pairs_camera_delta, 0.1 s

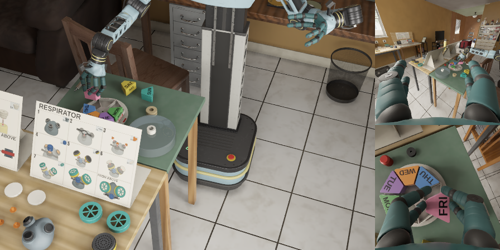R -411 -147 2040, -31 86 41, -73 -49 47, 16, tips 19 -18 129, 19 14 127, -19 31 131, -19 -30 131. L 407 -345 1753, -94 29 -18, -33 -66 68, 112, tips 19 66 131, 19 -66 131, -19 -66 131, -19 66 131. Base. Camera 1451, 0 -70 -71

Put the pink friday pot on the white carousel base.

R: position x=+2 y=+16 z=-17 rotation rx=-0.6 ry=+1.9 rz=+2.1 grip=+1 index index_x=+0 index_y=+0 index_z=+0 middle middle_x=+0 middle_y=-17 middle_z=-4 ring ring_x=+0 ring_y=+17 ring_z=-4 | L: position x=+0 y=+0 z=+0 rotation rx=-0.1 ry=+0.0 rz=+0.1 | base forward=+0 left=+0 turn_left=+0.0
